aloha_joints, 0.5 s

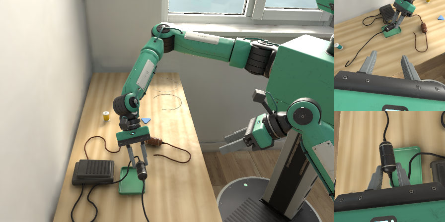R joints 99 60 -117 93 -50 45 -46, 636 -295 77, 18 61 -77, 85 -49 -19, 31. L joints 64 20 -50 123 -123 86 13, 517 -55 268, 41 -62 -67, -90 -40 -19, 56. Torso joints 560. Camera 1026 231 756, -57 -59 -57, -75 66 5
[1.120, 0.343, -0.879, 2.148, -2.146, 1.503, 0.228, 0.50, 1.720, 1.040, -2.040, 1.618, -0.866, 0.788, -0.800, 0.28, 0.560]

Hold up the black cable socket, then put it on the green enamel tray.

[1.120, 0.342, -0.880, 2.147, -2.146, 1.504, 0.229, 0.50, 1.699, 1.073, -2.095, 1.667, -1.051, 0.560, -0.771, 0.01, 0.560]
